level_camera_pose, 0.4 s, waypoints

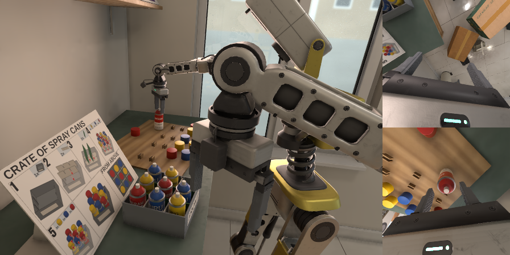R -146 438 1293, 0 100 0, -50 0 87, 63. L 64 258 327, 0 100 0, 68 0 -73, 110. Base. Camera 566, 2 38 92, 100 -6 0
R464609573500600500450500587063 L516564332500600500568500427110 B500500500

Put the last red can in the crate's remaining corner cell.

R463617573500600500450500587063 L516565332
